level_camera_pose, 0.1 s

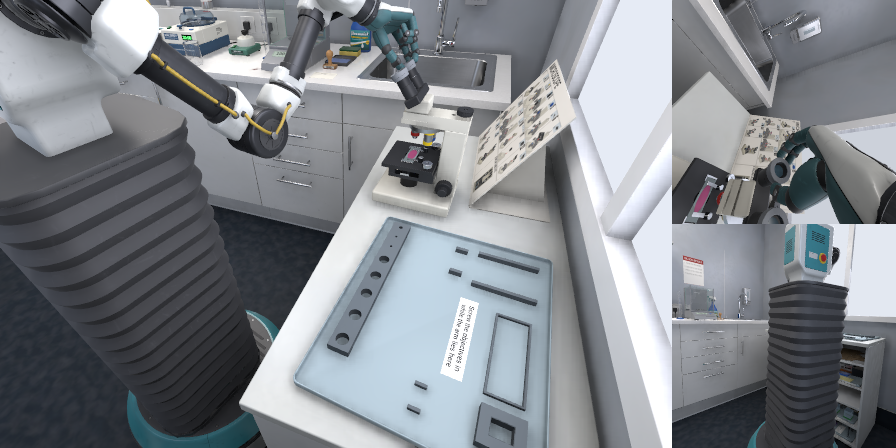R 152 233 835, 51 83 -21, 58 -15 80, 33, tips 14 24 124, 24 72 125, 6 71 125, -10 43 56, -22 42 51. Base. Camera 1382, -2 65 76, 100 3 0
R538558459551583479558485580033t500500500i500500500m500500500r500500500l500500500 B500500500

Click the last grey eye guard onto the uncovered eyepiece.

R532553459551583479558484580047t501493500i500505500m500507500r500497505l500498504
